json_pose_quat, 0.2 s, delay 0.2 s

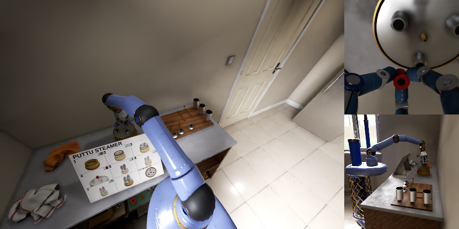R 698 166 167, 22 -17 -96, 83 55 9, 16, tips 0 -16 146, 13 8 147, -14 8 146. Base. Camera 15 116 785, 66 -31 -68, -42 -91 0
{"arm": {"position": [0.698, 0.166, 0.167], "rotation": [0.139, 0.474, 0.869, -0.022], "gripper": 0.016, "thumb": [0.000, -0.016, 0.146], "index": [0.013, 0.008, 0.147], "middle": [-0.014, 0.008, 0.146]}, "base": [0.000, 0.000, 0.000]}

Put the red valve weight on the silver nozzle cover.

{"arm": {"position": [0.694, 0.103, 0.173], "rotation": [0.168, 0.516, 0.840, 0.017], "gripper": 0.000, "thumb": [0.000, -0.009, 0.143], "index": [0.005, 0.000, 0.142], "middle": [-0.006, 0.003, 0.142]}}
